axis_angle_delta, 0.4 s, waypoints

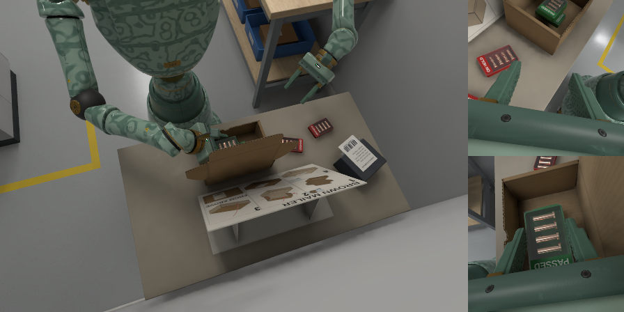R 500 88 122, -1 74 -67, 100 1 0, 51. L 395 363 149, 32 -72 -62, -91 -42 1, 64. Base. Camera 833 -51 946, -33 17 -93, 31 95 6

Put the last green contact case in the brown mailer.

right position: 0.0 3.7 -3.2; gripper: 4.1
left position: 0.0 0.0 0.0
